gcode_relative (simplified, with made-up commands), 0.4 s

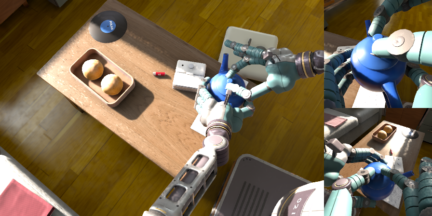R 483 -365 732, 76 27 -59, 35 -93 3, 17, tips 0 -24 232, 37 138 227, 0 21 234, -37 138 227. L 490 -350 627, 14 -80 -58, -98 -17 -1, 147, tips 0 90 231, 37 -80 234, 0 -85 234, -37 -74 235. Camera 460 158 1727, 20 -29 -93, -89 -44 -5

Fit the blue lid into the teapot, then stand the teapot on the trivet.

T1 G91 G1 X-0.5 Y0.2 Z2.6 A0.0 B0.0 C0.0 S16.7
T1 M100 (thumb) 0.0 -5.7 1.3
T1 M100 (index) 0.0 -2.7 2.5
T1 M100 (middle) 0.0 10.0 3.0
T1 M100 (ring) 0.0 -2.7 2.5
T2 G91 G1 X0.0 Y0.0 Z0.0 A-0.2 B0.2 C0.1 S132.3
